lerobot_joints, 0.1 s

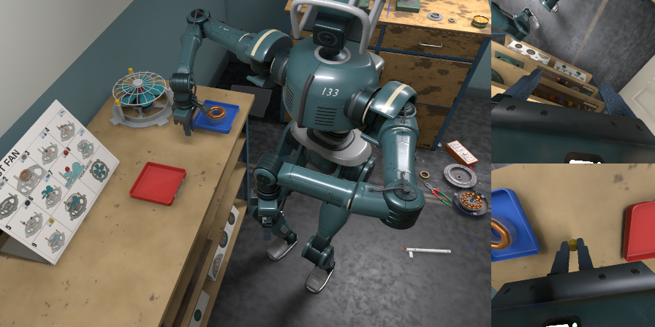R joints 86 96 -95 133 -96 83 -79, 287 -377 87, 0 0 -100, 90 44 0, 16. L joints 95 32 -92 106 -86 89 -157, 424 94 145, -1 0 -100, 78 63 0, 110. Torso joints 419. Base. Camera 910 463 1065, -49 -45 -75, -66 75 -2
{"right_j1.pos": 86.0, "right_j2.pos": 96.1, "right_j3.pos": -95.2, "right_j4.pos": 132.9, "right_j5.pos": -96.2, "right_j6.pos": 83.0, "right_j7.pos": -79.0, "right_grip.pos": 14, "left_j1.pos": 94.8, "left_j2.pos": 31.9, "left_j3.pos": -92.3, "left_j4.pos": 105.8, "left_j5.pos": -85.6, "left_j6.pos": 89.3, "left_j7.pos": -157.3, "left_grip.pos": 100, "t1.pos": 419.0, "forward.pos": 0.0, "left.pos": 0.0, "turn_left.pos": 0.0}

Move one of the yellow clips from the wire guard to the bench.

{"right_j1.pos": 83.8, "right_j2.pos": 86.9, "right_j3.pos": -95.8, "right_j4.pos": 133.0, "right_j5.pos": -98.8, "right_j6.pos": 81.3, "right_j7.pos": -69.4, "right_grip.pos": 0, "left_j1.pos": 94.9, "left_j2.pos": 32.0, "left_j3.pos": -92.2, "left_j4.pos": 105.8, "left_j5.pos": -85.6, "left_j6.pos": 89.3, "left_j7.pos": -157.3, "left_grip.pos": 100, "t1.pos": 418.9, "forward.pos": 0.0, "left.pos": 0.0, "turn_left.pos": 0.0}
